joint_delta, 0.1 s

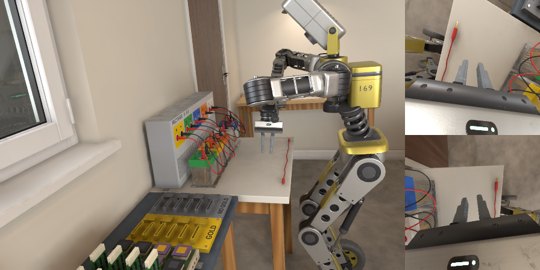R joints 104 48 -117 138 76 -94 -13, 313 -235 147, 14 -37 -92, -97 -22 -5, 22. L joints 94 39 -111 134 77 -89 14, 303 169 114, 7 24 -97, 98 14 11, 22. Torso joints 372. Base. Camera 144 1418 579, 31 -91 -29, -95 -29 -11

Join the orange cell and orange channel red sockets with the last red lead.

R448475461513482502622500 L474454460506499463506500 T499 B500500500
